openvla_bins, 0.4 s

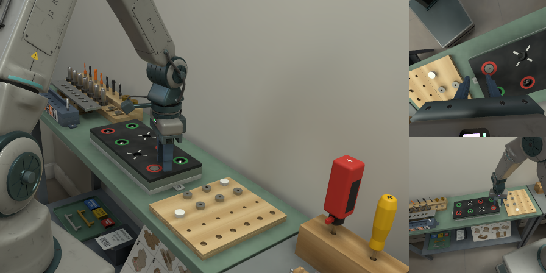R -96 60 997, -7 91 41, -36 -41 84, 36. Base. Camera 552, 6 -91 -42

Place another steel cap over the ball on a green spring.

164 147 100 131 89 110 83 128 128 128
